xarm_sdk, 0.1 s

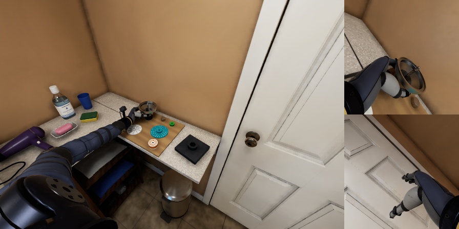R 519 -396 474, 98 22 2, 21 -96 18, 96, tips 15 -12 123, 21 106 124, 4 106 125, -13 107 122, -28 104 102. L 642 571 62, 85 -48 -23, -49 -87 0, 61, tips 15 -7 124, 24 -85 126, 7 -83 126, -10 -40 66, -22 -39 60. Base. Head 33 38. Camera 123 48 597, 66 43 -61, 55 -84 0
right.set_servo_cartesian([518.8, -396.4, 473.7, 84.1, -79.8, 108.5])
right.set_gripper_position(850)
right.move_thumb(14.9, -12.0, 123.1)
right.move_index(21.1, 105.7, 124.2)
right.move_middle(3.9, 106.3, 125.3)
right.move_ring(-12.6, 106.7, 121.6)
right.move_little(-28.2, 104.4, 102.2)
left.set_servo_cartesian([641.9, 571.1, 62.1, -179.6, -76.9, -29.7])
left.set_gripper_position(544)
left.move_thumb(14.8, -7.2, 124.5)
left.move_index(23.7, -84.5, 125.6)
left.move_middle(6.6, -82.9, 125.7)
left.move_ring(-9.7, -40.3, 65.8)
left.move_little(-21.5, -39.1, 59.6)
base.move(0.0, 0.0, 0.0)
head.move(33.1, 37.8)

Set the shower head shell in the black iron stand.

right.set_servo_cartesian([518.6, -396.8, 473.7, 84.0, -79.8, 108.6])
left.set_servo_cartesian([641.8, 571.1, 62.6, -179.4, -77.0, -29.9])
left.set_gripper_position(389)
left.move_thumb(16.8, -35.9, 120.4)
left.move_index(22.6, -73.8, 124.6)
left.move_middle(5.5, -72.1, 122.6)
left.move_ring(-9.7, -40.2, 63.4)
left.move_little(-20.5, -39.1, 57.7)
base.move(-0.1, 0.0, 0.0)
